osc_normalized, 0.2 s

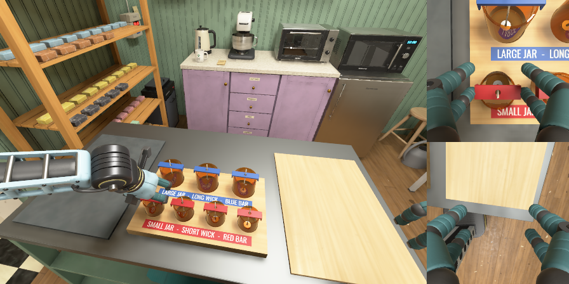R 283 -381 232, 20 -1 -98, -4 -100 0, 76, tips 19 -46 131, 19 46 131, -19 46 131, -19 -47 131. L 493 153 87, 43 -9 -90, -22 -98 0, 56, tips 19 37 131, 19 -36 131, -19 -37 131, -19 38 131. Base. Camera 138 -4 547, 78 -3 -62, -4 -100 0

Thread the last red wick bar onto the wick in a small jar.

[0.000, 0.000, 0.000, 0.000, 0.000, 0.000, -0.37, 0.000, 0.000, 0.000, 0.000, 0.000, 0.000, 0.000, 0.000, 0.000, 0.000, 0.000, 0.000, 0.000, 0.003, 0.000, 0.000, 0.000, 0.000, -0.02, 0.000, 0.000, 0.000, 0.000, 0.000, 0.000, 0.000, 0.008, -0.002, 0.000, -0.006, -0.001, 0.000, 0.000, 0.000]
